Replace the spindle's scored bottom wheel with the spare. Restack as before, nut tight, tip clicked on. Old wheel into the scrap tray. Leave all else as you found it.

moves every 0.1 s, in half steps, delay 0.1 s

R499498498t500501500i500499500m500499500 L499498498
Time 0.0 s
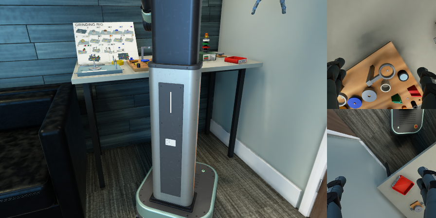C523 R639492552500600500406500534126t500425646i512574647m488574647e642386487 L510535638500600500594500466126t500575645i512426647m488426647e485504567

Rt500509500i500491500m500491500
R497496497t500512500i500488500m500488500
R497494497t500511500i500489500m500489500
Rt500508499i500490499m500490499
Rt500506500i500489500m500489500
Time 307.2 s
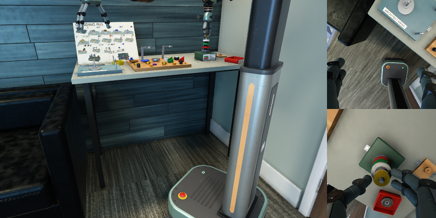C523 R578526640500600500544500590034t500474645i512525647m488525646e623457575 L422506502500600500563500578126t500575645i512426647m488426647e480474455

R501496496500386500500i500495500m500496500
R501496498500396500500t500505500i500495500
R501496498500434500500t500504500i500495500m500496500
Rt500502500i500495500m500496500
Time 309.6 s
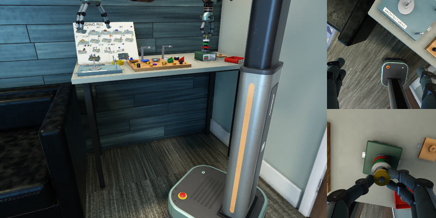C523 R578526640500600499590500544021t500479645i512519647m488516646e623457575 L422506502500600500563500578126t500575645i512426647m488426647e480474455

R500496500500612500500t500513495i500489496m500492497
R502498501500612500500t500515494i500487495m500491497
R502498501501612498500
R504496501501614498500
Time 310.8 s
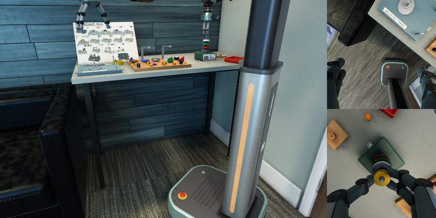C523 R577527641499600500456499410020t500480645i512519646m488516646e623457575 L422506502500600500563500578126t500575645i512426647m488426647e480474455

R508498494501612498500
R508498494500612500500
R507496492500612500500
R507496492500612500500
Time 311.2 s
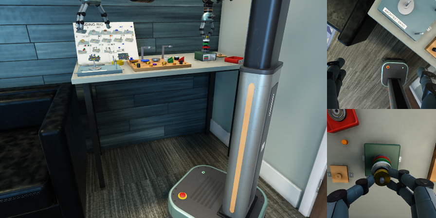C523 R578527641499600500404500472020t500480645i512519646m488516646e623457575 L422506503500600500563500578126t500575645i512426647m488426647e481474455

R505498491501612498500t500507498i500493498m500495499
R505498491499612498500t500499500i500499500m500499500
R502496492500588500500t500498500i500501500m500501500
R502498492500546500500t500497500i500502500m500502500
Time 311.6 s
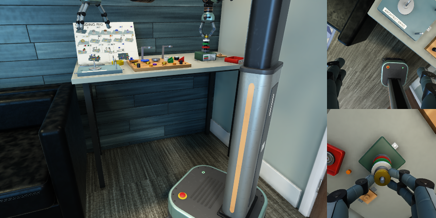C523 R578527640500600500413500549023t500479645i512520647m488518647e624457575 L422506502500600500563500578126t500575645i512426647m488426647e481474455

Rt500497500i500504500m500503500
Rt500497500m500502499
Rt500499500i500503500m500502499
hold
R501496498500476500500
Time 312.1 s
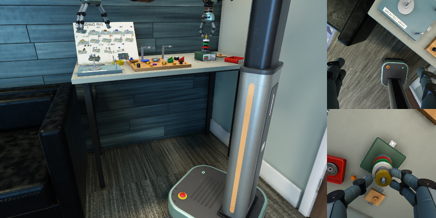C523 R579527640500600500419500559030t500476645i512524647m488522646e624457575 L422506502500600500563500578126t500575645i512426647m488426647e480474455

R501496498500432500500m500502500
R501496498500398500500t500499500m500503500
R501496498500390500500t500498500
R501498498500386500500
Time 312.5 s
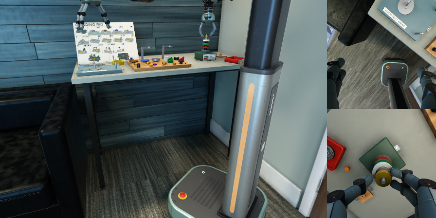C523 R578527640500600500402500520032t500476645i512525647m488524646e624457575 L422506502500600500563500578126t500575645i512426647m488426647e480474455

R501498498500388500500
R501496498500386500500
R501496498500386500500
R501496498500388500500
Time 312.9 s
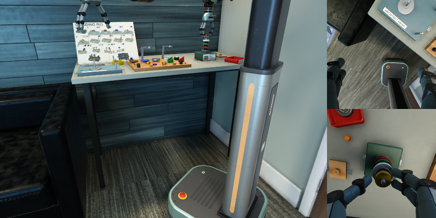C523 R578527640500600500419500441034t500474645i512525647m488525646e623457575 L422506502500600500563500578126t500575645i512426647m488426647e480474455

R499498496500388500500
R499498496500386500500
R499498496500386500500
R499496498500386500500
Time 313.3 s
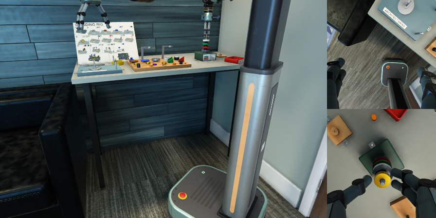C523 R578527640500600500488500401034t500474645i512525647m488525646e623457575 L422506502500600500563500578126t500575645i512426647m488426647e480474455

R499496498500388500500
R499498496500386500500
R500498494500386500500
R500496494500388500500
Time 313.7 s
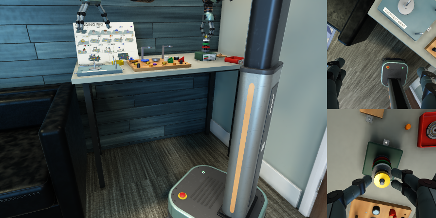C523 R578527641500600500566500424034t500474645i512525647m488525646e623458575 L422506502500600500563500578126t500575645i512426647m488426647e480474455

R501496496500388500500
R501498496500388500500
R501498496500390500500
R499496496500388500500
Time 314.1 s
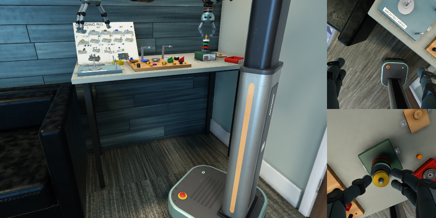C523 R578527640500600500600500497034t500474645i512525647m488525646e623458575 L422506502500600500563500578126t500575645i512426647m488426647e480474455

R501496496500388500500
R502496494500386500500
R502498494500388500500
R501498496500388500500
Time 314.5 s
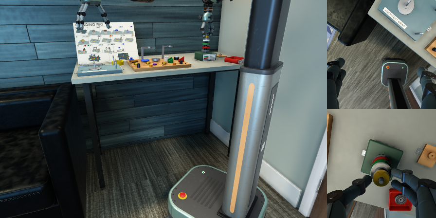C523 R578527640500600500570500571034t500474645i512525647m488525646e623457575 L422506502500600500563500578126t500575645i512426647m488426647e480474455

R503496497500386500500
R503496497500388500500t500504501i500494500m500496501
R501496496500386500500
R501498498500410500500t500504500i500494499m500495500
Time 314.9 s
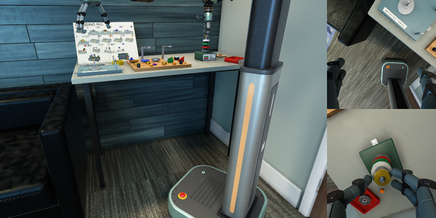C523 R578527640500600500495500600033t500475645i512524647m488525646e624457575 L422506502500600500563500578126t500575645i512426647m488426647e480474455

R501498498500456500500t500505500i500499500m500494500
R501496496t500506500m500494500
Rt500501500m500494500
R501496496500500500500t500503499i500496499m500497499
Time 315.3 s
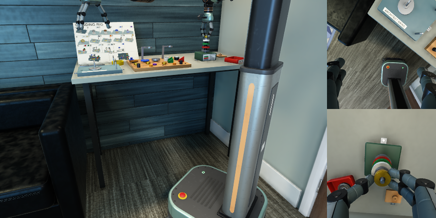C523 R578527640500600500456500590024t500479646i512521647m488519647e624457575 L422506502500600500563500578126t500575645i512426647m488426647e480474455

Rt500509496i500491497m500493497
Rt500512495i500489496m500491496
R501496496500524500500
R501496496500568500500t500512496i500490497m500490497
R499496496500602500500i500490497
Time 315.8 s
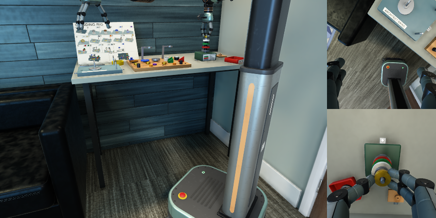C523 R578527640500600500468500595021t500481645i512520646m488518647e624457575 L422506502500600500563500578126t500575645i512426647m488426647e480474455

R499496496502612501500
R501496498502612501500
R501496498500612500500
R501496498500614500500t500513495
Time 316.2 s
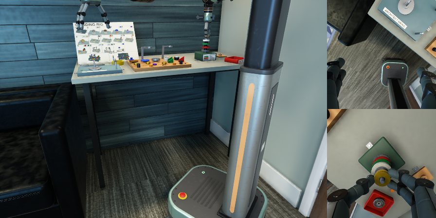C523 R578527640500600500546500589021t500480645i512519646m488517647e624457575 L422506502500600500563500578126t500575645i512426647m488426647e480474455

R501496498500614500500t500515494i500490497m500490496
R501496498500612500500i500489497m500489496
R502496501501616498500t500517493i500488496m500488495
R502496501501614498500
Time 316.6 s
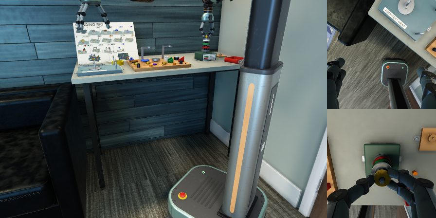C523 R578527640500600500597500526020t500480645i512519646m488517647e623457575 L422506502500600500563500578126t500575645i512426647m488426647e480474455

R502496499502614501500
R504496499502614501500
R504496499500614500500
R504496499501614498500
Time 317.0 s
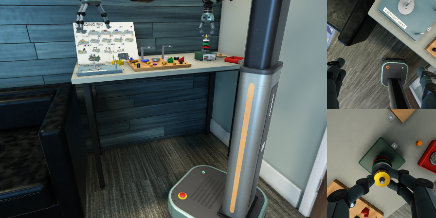C523 R577527640500600500585500447020t500480645i512518646m488517646e623458575 L422506502500600500563500578126t500575645i512426647m488426647e480474455

R504496499501614498500
R507496498500614500500
R507496498500612500500
R507496498500612500500
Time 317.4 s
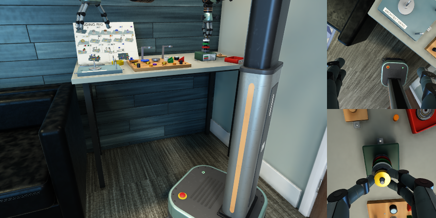C523 R577527640500600500517500401020t500481645i512518646m488517646e623458575 L422506502500600500563500578126t500575645i512426647m488426647e480474455

R507496496501612498500
R506496495501612498500
R506496495500614500500
R506496493500614500500
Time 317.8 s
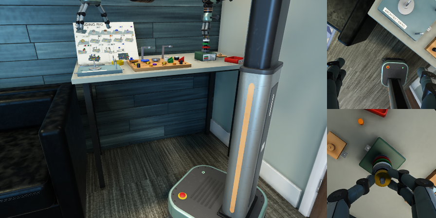C523 R578527641500600500439500421020t500481645i512519647m488517646e623458575 L422506502500600500563500578126t500575645i512426647m488426647e481474455

R506496493500612500500
R504496493500612500500
R504496493500614500500
R504496493500612500500t500508497i500493498m500493498
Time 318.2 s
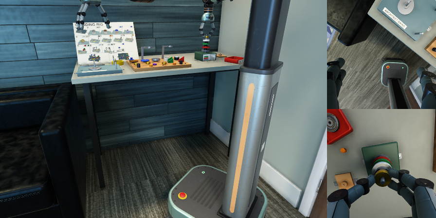C523 R578527641500600500400500492020t500481645i512519647m488518646e624457575 L422506502500600500563500578126t500575645i512426647m488426647e481474455

R502496492500612500500t500499500i500499500m500499500
R502496494501590498500t500498500i500501500m500501500
R502496494500546500500t500497500i500502500m500502500
R501498496500512500500t500497500i500504500m500503500
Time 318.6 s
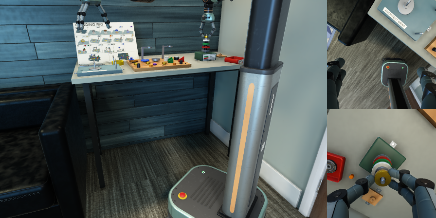C523 R578527640500600500418500557024t500479645i512521647m488520647e624457575 L422506502500600500563500578126t500575645i512426647m488426647e480474455

Rt500496500i500505499m500505499
Rt500496500m500505499
Ri500502500m500503500
R501496496500476500500
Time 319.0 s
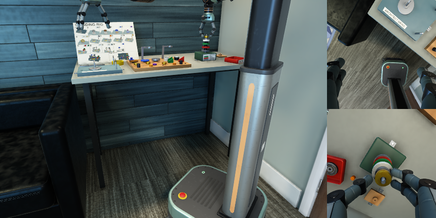C523 R579527640500600500419500558033t500475645i512526646m488525646e624457575 L422506502500600500563500578126t500575645i512426647m488426647e480474455

R501496496500432500500
R501496498500400500500i500499500
R501498498500390500500
R501498498500386500500
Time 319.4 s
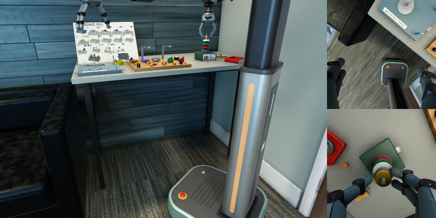C523 R579527640500600500400500510034t500474645i512526647m488525647e624457575 L422506502500600500563500578126t500575645i512426647m488426647e480474455

R501496498500386500500
R501496498500388500500
R499496498500388500500
R499498498500390500500
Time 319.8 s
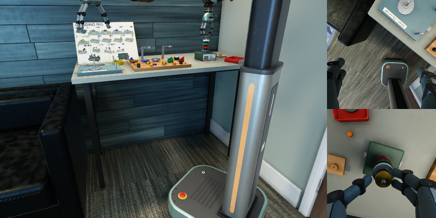C523 R579527640500600500426500433034t500474645i512525647m488525647e623457575 L422506502500600500563500578126t500575645i512426647m488426647e480474455

R499498498500386500500
R499498496500386500500
R499496496500390500500
R499496496500386500500
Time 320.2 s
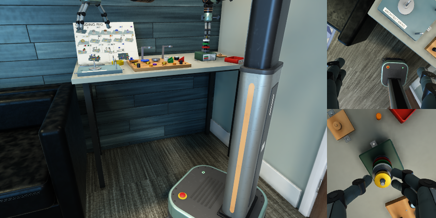C523 R578527641500600500498500400034t500474645i512525647m488525647e623458575 L422506502500600500563500578126t500575645i512426647m488426647e480474455

R499496496500384500500
R499498496500386500500
R501498496500386500500
R501498496500390500500
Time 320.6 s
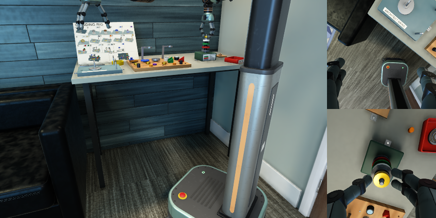C523 R578527640500600500573500431034t500474645i512525647m488525647e623458575 L422506502500600500563500578126t500575645i512426647m488426647e480474455

R501496496500386500500
R499496496500386500500
R500496494500390500500
R502498494500388500500
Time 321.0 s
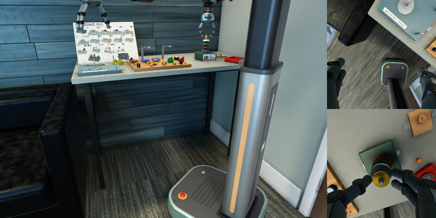C523 R578527640500600500600500508034t500474645i512525647m488525647e623458575 L422506502500600500563500578126t500575645i512426647m488426647e480474455

R501498496500388500500
R501496496500388500500
R501496496500386500500
R503496497500388500500
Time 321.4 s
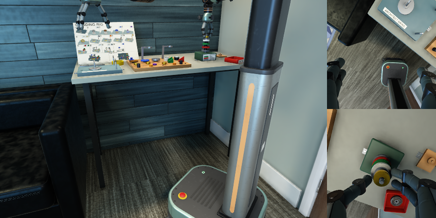C523 R578527640500600500563500578034t500474645i512525647m488525647e623458575 L422506502500600500563500578126t500575645i512426647m488426647e480474455

R503498497500386500500
R501498496500386500500t500504500i500495500m500495500
R501496496500386500500
R501496496500412500500t500504500i500495500m500494500
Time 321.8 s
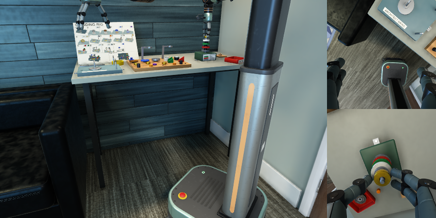C523 R578527640500600500484500599030t500476645i512523647m488523647e624457575 L422506502500600500563500578126t500575645i512426647m488426647e480474455

R501496496500458500500t500504500i500495500m500494500
R501498496500488500500t500504500i500499500m500494500
Rt500504501m500499500
Rt500506498i500493498m500494498
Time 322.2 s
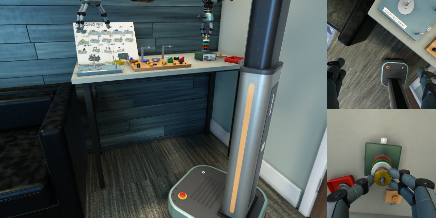C523 R578527640500600500456500590023t500480646i512521647m488519647e624457575 L422506502500600500563500578126t500575645i512426647m488426647e480474455

R501498496500524500500t500520491i500481493m500483493
R501498498500564500500t500531482i500472488m500472487
R499496498500594500500t500533480i500471486m500471485
R499496498500606500500t500534479i500470486m500470485
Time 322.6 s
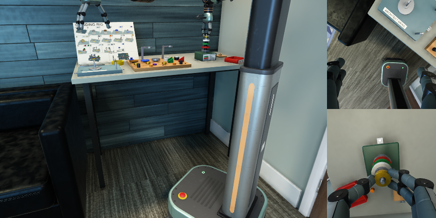C523 R578527640500600500484500599019t500482645i512519646m488517646e624457575 L422506502500600500563500578126t500575645i512426647m488426647e480474455

R501496498500608500500t500536478i500469485m500469485
R501496498502606501500
R501496498502606501500
R500496500500608500500
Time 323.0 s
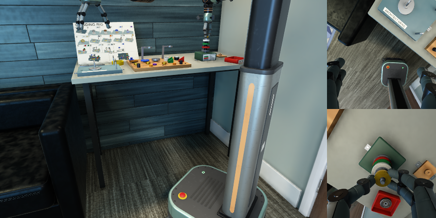C523 R578527640500600500559500581018t500482645i512518646m488517646e623458575 L422506502500600500563500578126t500575645i512426647m488426647e480474455

R502496501500604500500
R502496501500606500500
R504496501500608500500
R504496501501606498500
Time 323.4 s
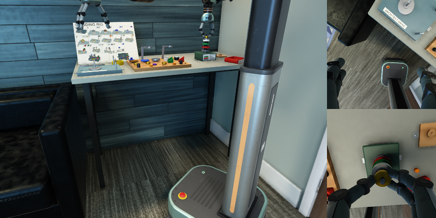C523 R577527640500600500599500516018t500482645i512518646m488517646e623458575 L422506502500600500563500578126t500575645i512426647m488426647e480474455

R504496499501604498500
R504496499500606500500
R506496500502608501500
R506496500502606499500
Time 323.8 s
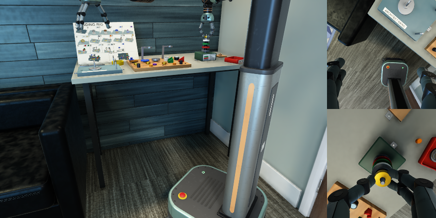C523 R577527640500600499582500443018t500482645i512518646m488517646e622458575 L422506502500600500563500578126t500575645i512426647m488426647e480474455

R507496498501604498500
R507496498500606500500
R507496498500594500500
R507496496500570500500
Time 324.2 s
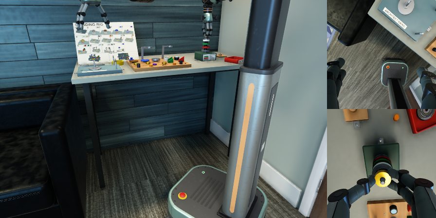C523 R577527641500600500519500402018t500482645i512518646m488517646e622458575 L422506502500600500563500578126t500575645i512426647m488426647e481474455

R507496496501554498500
R506496495501546498500
R506496495500544500500
R506496495500546500500
